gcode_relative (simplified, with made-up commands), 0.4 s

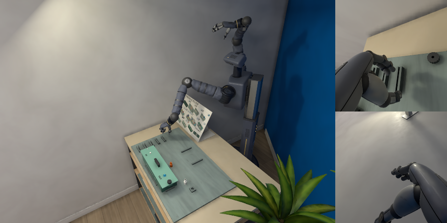R 222 8 825, 68 7 -73, 59 54 60, 96, tips 15 -12 123, 21 106 124, 4 106 125, -13 107 122, -28 104 102. L 484 534 93, -1 5 -100, -100 -6 0, 44, tips 15 -18 124, 24 -76 125, 7 -77 126, -10 -40 66, -22 -39 60. Base. Camera -393 1673 1219, 50 -68 -53, -84 -54 -10

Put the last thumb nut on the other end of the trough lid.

T1 G91 G1 X-0.1 Y-0.3 Z0.0
T2 G91 G1 X23.2 Y-77.9 Z-26.4 A-1.9 B-0.4 C-10.1 S44.3
